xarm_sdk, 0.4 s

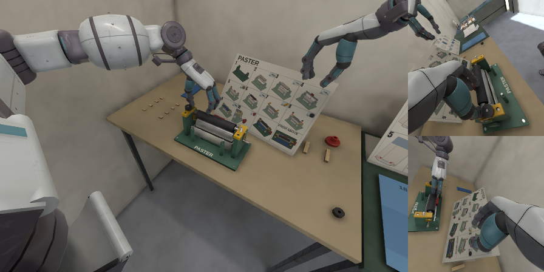R 787 181 1114, -1 2 -100, 30 95 2, 34, tips 21 31 153, 34 85 155, 9 85 154. L 583 478 956, -1 0 -100, -40 92 1, 58, tips 16 -17 153, 34 -95 154, 9 -95 155. Base. Head 47 45. Camera 206 60 1349, 48 51 -71, 73 -69 0
right.set_servo_cartesian([786.7, 180.6, 1114.2, 178.8, -0.7, 162.4])
right.set_gripper_position(241)
right.move_thumb(21.4, 30.7, 153.1)
right.move_index(33.6, 84.9, 154.7)
right.move_middle(9.1, 84.7, 154.5)
left.set_servo_cartesian([582.6, 477.6, 956.3, 179.7, -0.3, -156.7])
left.set_gripper_position(415)
left.move_thumb(15.9, -16.7, 152.9)
left.move_index(33.9, -95.4, 154.4)
left.move_middle(9.2, -94.9, 154.8)
base.move(0.0, 0.0, 0.0)
head.move(46.7, 45.0)

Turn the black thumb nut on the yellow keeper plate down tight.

right.set_servo_cartesian([785.5, 179.5, 1115.3, 178.7, -0.7, 162.4])
right.set_gripper_position(244)
right.move_thumb(21.6, 30.7, 153.1)
right.move_index(33.5, 85.5, 154.7)
right.move_middle(9.1, 84.8, 154.5)
left.set_servo_cartesian([548.9, 471.5, 956.7, 179.8, -0.2, -156.5])
left.set_gripper_position(355)
left.move_thumb(24.7, -24.6, 153.3)
left.move_middle(9.2, -95.1, 154.9)
base.move(0.1, -0.2, -0.1)
